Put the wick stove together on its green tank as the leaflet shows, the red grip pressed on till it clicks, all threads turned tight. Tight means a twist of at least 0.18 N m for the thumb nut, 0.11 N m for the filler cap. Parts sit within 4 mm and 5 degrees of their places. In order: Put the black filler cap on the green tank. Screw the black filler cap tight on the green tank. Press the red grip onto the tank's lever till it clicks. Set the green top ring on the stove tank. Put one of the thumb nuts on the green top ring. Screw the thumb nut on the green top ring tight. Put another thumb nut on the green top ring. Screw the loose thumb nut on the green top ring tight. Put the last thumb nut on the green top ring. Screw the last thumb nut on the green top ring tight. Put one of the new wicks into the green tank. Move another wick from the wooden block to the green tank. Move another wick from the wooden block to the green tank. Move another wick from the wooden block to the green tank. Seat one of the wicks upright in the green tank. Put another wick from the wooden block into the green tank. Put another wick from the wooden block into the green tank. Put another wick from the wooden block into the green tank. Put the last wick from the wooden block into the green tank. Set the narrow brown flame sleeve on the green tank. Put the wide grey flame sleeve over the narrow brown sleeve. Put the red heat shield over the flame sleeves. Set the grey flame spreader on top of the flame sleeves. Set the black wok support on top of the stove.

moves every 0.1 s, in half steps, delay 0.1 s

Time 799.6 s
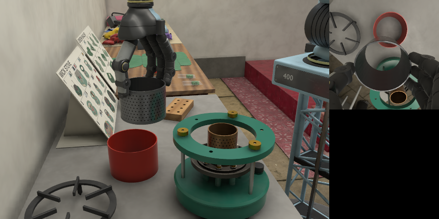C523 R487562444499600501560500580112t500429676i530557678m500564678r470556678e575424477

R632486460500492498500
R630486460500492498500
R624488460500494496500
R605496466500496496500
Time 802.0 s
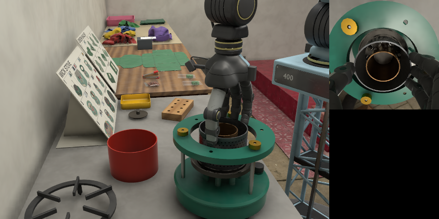C523 R533587430501600500554500584112t500429676i530557678m500564678r470556678e585421470

R500498500i500501500m500501500r500501500
hold
Rt500499500i500501500m500501500r500502500
Ri500502500m500501500
Rt500496500i500506500m500505500r500506500
Rt500496500i500512500m500508500r500511500
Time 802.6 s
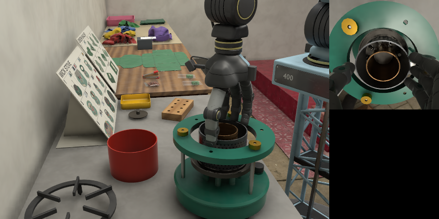C523 R533587430501600500554500584116t500427676i530559678m500566678r470557678e585421470

Rt500499500i500510500m500506500r500511500
Rt500502500m500502500
Rt500503500m500499500r500507500
R502498504t500503500m500498499
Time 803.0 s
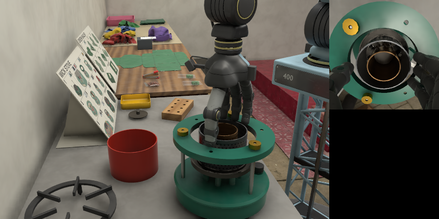C523 R532586430500600500554500584123t500426676i530567678m500572678r470565678e585421470

R502484504t500498500i500508499m500502500r500512499
R498470506t500494500i500512499m500506500r500517498
R481460511500498500500t500491500i500511500m500510500r500512499
R462462519t500492501i500510500m500510500r500509500
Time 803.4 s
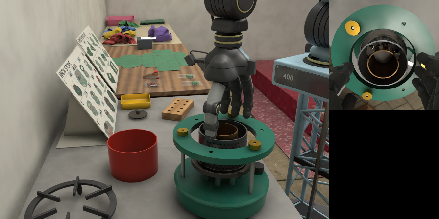C523 R532582431500600500554500584129t500424676i530576678m500575678r470578678e587420472

R435478533500498500500t500489500i500509500m500510500r500507500e480504519
R414496543500496500500t500491501i500506501m500510500r500508501
R395514554i500506500
R387522557502496500500t500494500
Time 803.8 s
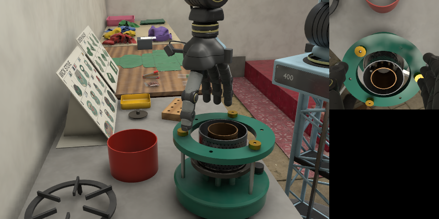C523 R518579438501600500552500586153t500412676i530588678m500589678r470589678e585420475

R385524559502496502500i500502500
R385524559500496502500
R387526557500496502500e420538520
R393530554
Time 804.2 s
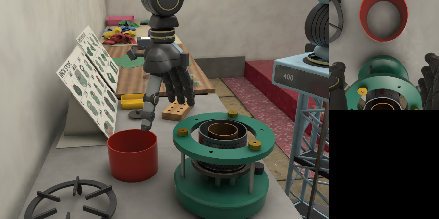C523 R494584450501600500549499587153t500407676i530591678m500591678r470590678e568427477

R408538547502498502500
R425546538502498502500
R446556528500498502500
R464560519500498502500
